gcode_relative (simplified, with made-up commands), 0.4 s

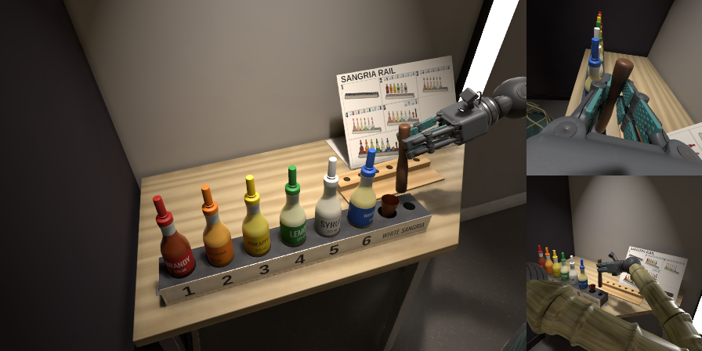R 537 -305 231, 42 83 -37, 87 -48 -9, 20. Camera 208 276 623, 68 -40 -61, -55 -84 -6

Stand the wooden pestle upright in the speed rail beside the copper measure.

G91 G1 X-35.7 Y-13.4 Z-15.9 A3.7 B-7.1 C4.1 S0.0
